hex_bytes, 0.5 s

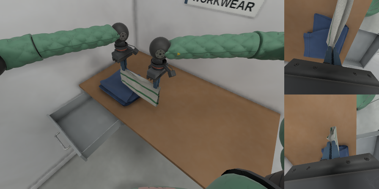R 74 475 484, 0 100 0, -64 0 -77, 4. L -108 476 634, 0 100 0, -64 0 -77, 4. Base. Head -10 48. Camera 1513, 0 75 66, 100 0 0

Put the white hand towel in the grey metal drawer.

431B5B819800800800F1D433B5481780280181BF19800800800800800
